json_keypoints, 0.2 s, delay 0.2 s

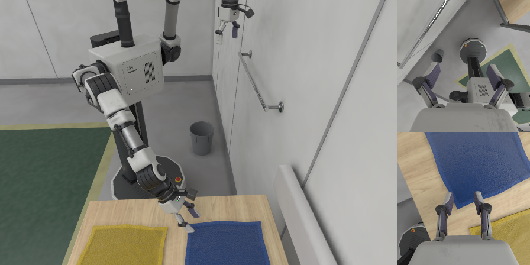R 798 -335 972, 54 23 -81, 39 -92 0, 46. L 497 206 1364, 0 0 -100, 0 -100 0, 96. Camera 1106 -645 1699, -52 58 -63, 74 67 0
{"right": {"points": [733.4, -362.0, 1069.6, 785.4, -304.3, 972.4, 811.1, -364.7, 972.4]}, "left": {"points": [497.2, 206.2, 1483.7, 496.9, 148.3, 1363.7, 496.9, 264.3, 1363.8]}}

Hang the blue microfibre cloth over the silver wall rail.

{"right": {"points": [746.0, -361.9, 1020.4, 797.3, -303.7, 923.2, 823.5, -363.8, 923.1]}, "left": {"points": [497.8, 206.1, 1483.5, 497.6, 148.2, 1363.5, 497.6, 264.2, 1363.5]}}
